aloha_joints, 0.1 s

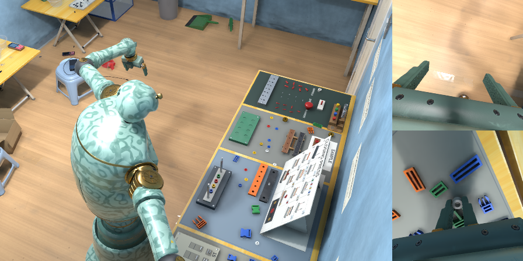R joints 77 96 -105 50 141 -73 -149, 218 -784 26, 0 0 -100, -91 -42 0, 18. L joints 114 112 -107 85 104 -83 46, 290 734 98, 17 19 -97, 73 -68 0, 110. Torso joints 242. Base. Camera -25 -1032 1479, 25 64 -73, 93 -35 1
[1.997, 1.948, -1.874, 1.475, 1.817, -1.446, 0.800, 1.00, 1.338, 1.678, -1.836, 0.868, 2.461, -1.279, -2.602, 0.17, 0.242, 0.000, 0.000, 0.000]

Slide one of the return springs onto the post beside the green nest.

[1.997, 1.947, -1.875, 1.474, 1.817, -1.445, 0.800, 1.00, 1.354, 1.779, -1.684, 1.055, 2.326, -1.371, -2.415, 0.00, 0.242, 0.000, 0.000, 0.000]
